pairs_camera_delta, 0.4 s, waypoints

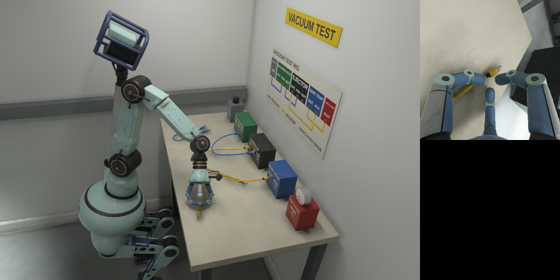R -42 268 1200, 0 99 -15, -84 -8 -54, 21, tips 0 -18 133, 16 9 133, -16 10 132. Base. Camera 911, 2 -84 -55

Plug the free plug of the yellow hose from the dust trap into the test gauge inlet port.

position x=+2 y=+25 z=-6 rotation rx=+0.0 ry=+0.0 rz=-0.1 grip=+1 thumb thumb_x=+0 thumb_y=+0 thumb_z=+0 index index_x=+1 index_y=+0 index_z=+0 middle middle_x=+0 middle_y=-1 middle_z=+0 | base forward=+0 left=-1 turn_left=+0.0
